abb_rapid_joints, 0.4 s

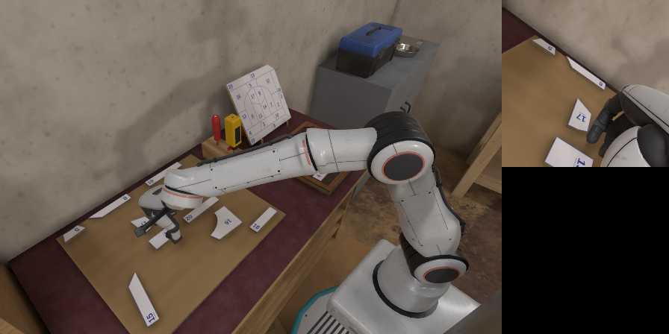R joints -43 25 89 -47 47 47, 612 422 40, -1 -1 -100, 100 8 -1, 26, tips 23 33 155, 24 99 156, 9 62 105, -14 57 94, -30 55 85. Torso joints 408. Base. Camera 80 575 744, 54 -50 -67, -68 -74 1
MoveAbsJ [-42.6,25.4,89.5,-46.7,47.3,47.5], vmax, fine, tool0;
g_MoveTo 26.3;
Set_thumb [23.4,33.0,154.7];
Set_index [23.7,99.4,156.1];
Set_middle [9.1,61.9,105.4];
Set_ring [-13.9,57.4,94.0];
Set_little [-30.5,55.3,84.6];
Set_torso [407.6];
Set_base [0.0,0.0,0.0];

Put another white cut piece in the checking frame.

MoveAbsJ [-42.1,26.0,91.1,-45.1,42.4,47.4], vmax, fine, tool0;
g_MoveTo 25.9;
Set_thumb [23.5,33.4,154.0];
Set_middle [9.1,61.9,105.5];
Set_ring [-13.9,57.3,94.1];
Set_little [-30.1,55.3,85.1];
